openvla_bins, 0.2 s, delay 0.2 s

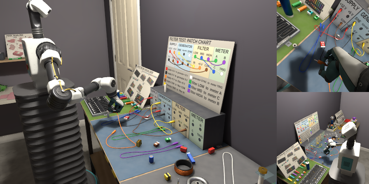R -162 138 1345, -33 92 23, 82 15 56, 0, tips 18 36 106, 19 56 108, 6 45 63, -11 43 56, -22 42 50. Base. Camera 637, -3 -95 -32

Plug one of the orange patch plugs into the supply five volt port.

132 119 136 142 164 124 1 128 128 128 128 128 128 128 128 128 128 128 128 128 128 128 128 128 128
